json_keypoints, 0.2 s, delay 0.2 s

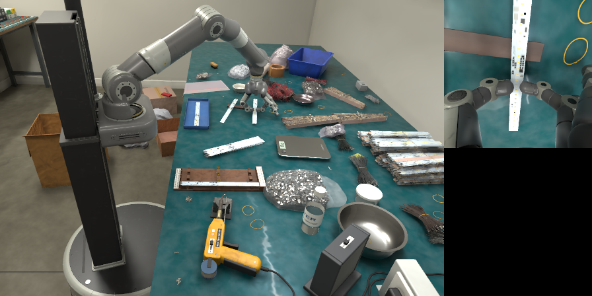R 715 240 17, 9 1 -100, 91 -41 8, 9, tips 0 -19 157, 30 111 168, 0 13 160, -30 111 168. Base. Camera 40 -1093 727, 30 79 -54, 95 -32 5
{"arm": {"points": [704.1, 238.7, 136.6, 701.7, 245.5, 16.0, 727.7, 233.9, 18.2], "thumb": [0.0, -19.1, 157.2], "index": [30.3, 110.8, 167.8], "middle": [0.0, 12.8, 159.7], "ring": [-30.3, 110.6, 167.8]}, "base": [0.0, 0.0, 0.000]}

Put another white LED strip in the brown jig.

{"arm": {"points": [696.8, 229.3, 212.2, 698.6, 234.7, 92.0, 717.0, 227.1, 93.5], "thumb": [0.0, -16.5, 156.1], "index": [30.3, 101.9, 172.4], "middle": [0.0, 9.1, 157.7], "ring": [-30.3, 101.6, 173.0]}, "base": [0.2, 0.0, 0.000]}
